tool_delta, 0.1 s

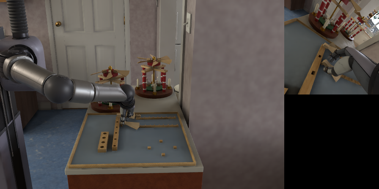R -83 559 1161, -16 98 6, 24 -2 97, 24, tips 12 21 105, 20 57 105, 5 58 105, -8 34 55. Base. Camera 598, 0 35 94, 100 1 0

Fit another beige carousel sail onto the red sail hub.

R500500505500499500500t500500500r500500500 B500500500
